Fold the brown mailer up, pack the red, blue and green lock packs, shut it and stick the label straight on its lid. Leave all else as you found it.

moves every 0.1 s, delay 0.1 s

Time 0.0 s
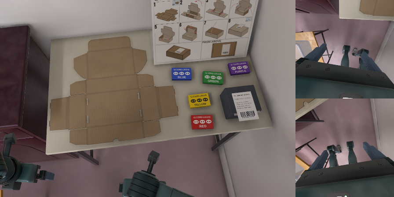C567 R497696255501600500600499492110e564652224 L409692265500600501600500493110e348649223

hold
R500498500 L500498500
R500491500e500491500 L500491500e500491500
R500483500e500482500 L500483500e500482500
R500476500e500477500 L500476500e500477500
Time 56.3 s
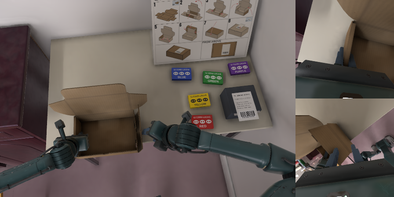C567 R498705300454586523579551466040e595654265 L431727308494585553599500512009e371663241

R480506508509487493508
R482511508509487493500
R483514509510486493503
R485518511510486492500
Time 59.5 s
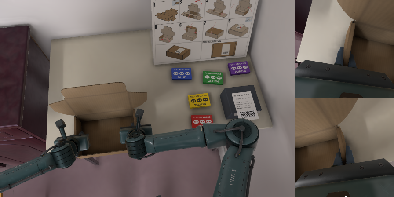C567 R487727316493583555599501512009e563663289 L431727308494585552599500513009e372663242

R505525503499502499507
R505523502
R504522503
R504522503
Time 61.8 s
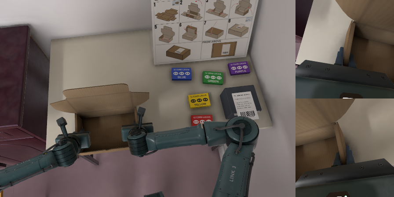C567 R488729319493583555599501511009e564663290 L432725312493583555599500512009e373663244

B546477501
B542479501
B530485500
B515492500
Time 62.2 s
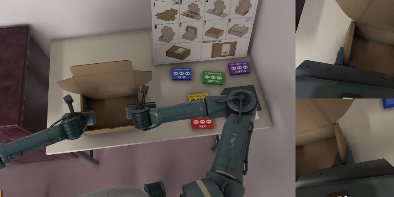C567 R491729340493584554599500512009e567663310 L435726332494584554599500512009e376663263

hold
hold
hold
hold
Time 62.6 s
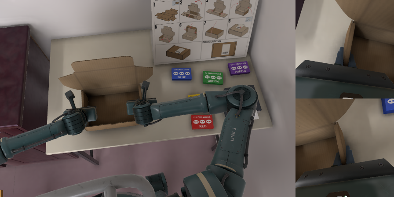C567 R491729342493584554599501512009e568663314 L436726334493584555599500512009e376663267

hold
R500503500500500500500 L500503500
R500505500500500500511 L500505500500500500511
R500506500 L500505500
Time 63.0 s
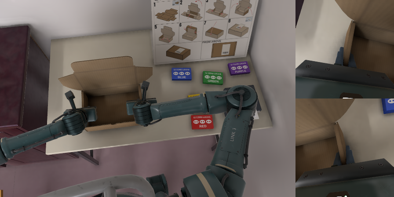C567 R491729342494584554599500512009e568663314 L436726334493584554599500513010e377663267

hold
hold
R501503499501500500508 L500501499500500500508
R501493494 L501491494
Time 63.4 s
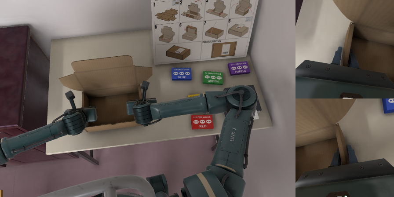C567 R491729342493584553599500512024e567663314 L436727334493584554599500512024e377664267

R502481487501500500507 L502478487501499500507
R502464478501500501500 L503461479501499499500
R506456473500503501506 L502453475499497497500e488474492
R517464476496513504500 L496454484494489490500
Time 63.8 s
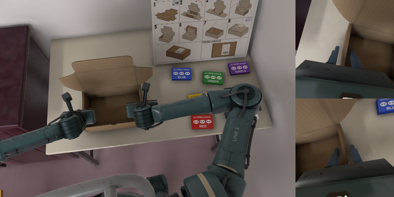C567 R492719335493584554599500511039e569660314 L437716328494584554599499513035e374660265

R529477482492525507507 L490461497488480481500
R536489488489533509500 L486468507484475476500
R537495490489535509506 L484472511484473474503
R537498492489536509500 L484474512484473474500
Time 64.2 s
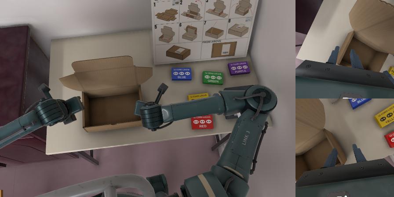C567 R504710329503589545596510474052e576657311 L432700326505592538588478541037e369653261

R537498493489536509507 L484475513484473474500
R537498494489535509500 L484475512484474475500
R537498493489535509507e531494474 L484475512484474475500
R537498493489535509500e531493471 L484475512484474475500
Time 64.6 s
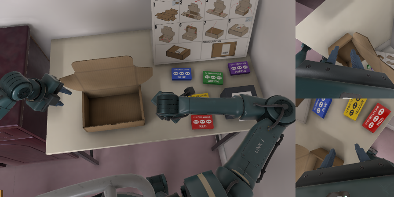C567 R520710326509596527569513429066e588656303 L425689331529593522554465577038e367653259

R537498494489535509507e529493469 L486476513484474475503
R539500493488535509500 L491478515482475476500
R541502493489534509500 L498481520480476477500
R543510493492525507500 L514490527477480478500
